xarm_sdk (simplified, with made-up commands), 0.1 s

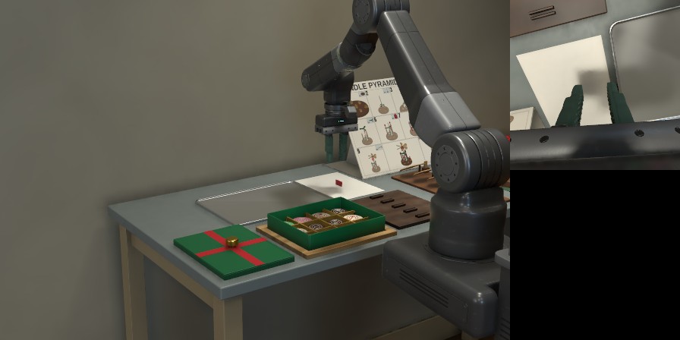R 702 -86 111, -1 0 -100, 1 100 0, 29. Base. Camera -1036 982 685, 87 -41 -29, -43 -90 -1
arm.set_servo_cartesian([701.9, -85.8, 111.4, 180.0, -0.5, 179.3])
arm.set_gripper_position(227)
base.move(0.0, 0.0, 0.0)

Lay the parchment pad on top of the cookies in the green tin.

arm.set_servo_cartesian([739.1, -116.4, 110.5, 179.9, 0.0, 183.8])
arm.set_gripper_position(204)
base.move(-0.2, -0.1, 0.0)
